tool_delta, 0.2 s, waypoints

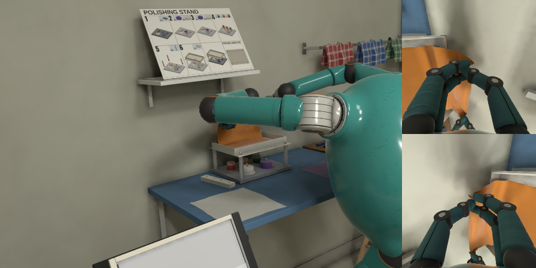R 238 326 1805, -45 53 72, 28 85 -45, 0, tips 0 3 143, 12 15 146, -12 8 146. L 75 325 1702, -44 54 72, -27 -84 47, 0, tips 0 -7 141, 12 -6 144, -12 -2 143. Base. Camera 558, -2 21 98, 100 7 0

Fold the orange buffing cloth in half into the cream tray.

R500509492490500500500t500505498i500496499m500494498 L500492493509500500501t500483487i500513493m500512494 B500500500
